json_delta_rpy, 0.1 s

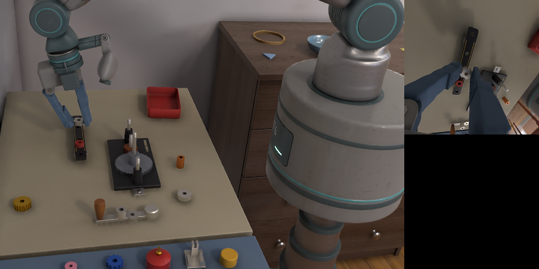R 619 -10 62, -22 -3 -97, -96 -13 23, 22. Base. Camera 523 991 652, -15 -84 -52, -99 11 10

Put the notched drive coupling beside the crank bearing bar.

{"arm": {"position": {"x": 0.7, "y": -0.2, "z": 0.0}, "grip": 0.20}}
